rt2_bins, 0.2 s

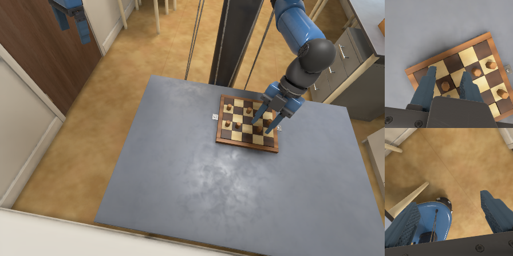R 471 -350 170, 14 -4 -99, -5 -100 4, 94. L 382 319 95, 35 -8 -93, -19 -98 1, 40. Base. Camera 780 282 580, -46 -23 -86, -54 84 6

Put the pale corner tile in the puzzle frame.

0 128 128 128 128 128 128 0 128 143 131 128 126 155 148 128 128 128
